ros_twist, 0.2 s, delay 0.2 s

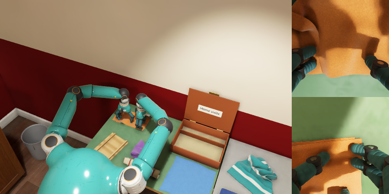R 611 -27 21, 0 0 -100, -100 4 0, 30, tips 0 -24 146, 12 23 146, -12 23 147. L 608 99 19, 1 0 -100, 4 -100 0, 72, tips 0 46 146, 12 -43 147, -12 -44 146. Base. Camera -461 -559 1336, 68 32 -66, 43 -90 0

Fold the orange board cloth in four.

right_twist: {linear: {x: 0.000, y: -0.003, z: -0.017}, angular: {x: 0.00, y: 0.00, z: 0.00}}
right_gripper: {position: 0.030}
right_thumb: {thumb_x: 0.000, thumb_y: 0.000, thumb_z: 0.000}
right_index: {index_x: 0.000, index_y: 0.000, index_z: 0.000}
right_middle: {middle_x: 0.000, middle_y: 0.000, middle_z: 0.000}
left_twist: {linear: {x: 0.000, y: 0.000, z: 0.000}, angular: {x: 0.00, y: 0.00, z: 0.00}}
left_gripper: {position: 0.071}
left_thumb: {thumb_x: 0.000, thumb_y: 0.000, thumb_z: 0.000}
left_index: {index_x: 0.000, index_y: -0.010, index_z: 0.003}
left_middle: {middle_x: 0.000, middle_y: 0.000, middle_z: 0.000}
cmd_vel: {linear: {x: 0.000, y: 0.000}, angular: {z: 0.00}}
